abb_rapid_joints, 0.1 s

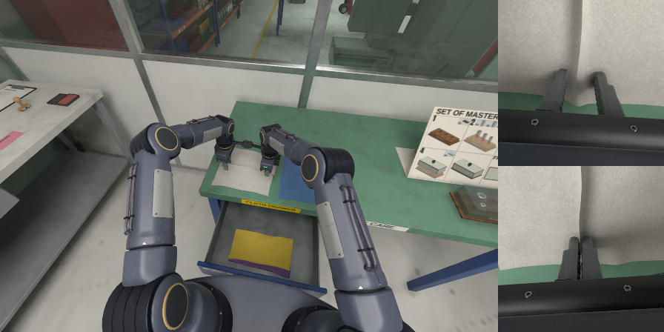R joints -21 81 -3 43 -18 64 -55, 620 33 863, 1 0 -100, 100 -10 1, 2. L joints 11 68 19 55 -43 64 -78, 637 217 863, 0 0 -100, -100 10 0, 32. Torso joints 577. Base. Head 10 50. Camera 49 14 1586, 63 11 -77, 17 -98 0
T_ROB_R: MoveAbsJ [-21.2,80.6,-2.7,43.2,-17.9,64.1,-54.8], vmax, fine, tool0;
T_ROB_R: g_MoveTo 2.3;
T_ROB_L: MoveAbsJ [11.2,68.3,19.4,55.1,-43.5,63.9,-77.7], vmax, fine, tool0;
T_ROB_L: g_MoveTo 31.6;
Set_torso [577.0];
Set_base [0.0,0.0,0.0];
Set_head [10.0,50.0];

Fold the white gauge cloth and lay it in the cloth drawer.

T_ROB_R: MoveAbsJ [-21.1,81.0,-2.7,43.2,-17.9,63.9,-54.8], vmax, fine, tool0;
T_ROB_R: g_MoveTo 3.1;
T_ROB_L: MoveAbsJ [11.3,68.6,19.3,54.9,-43.5,63.7,-77.8], vmax, fine, tool0;
T_ROB_L: g_MoveTo 24.3;
Set_base [0.0,-0.1,0.0];
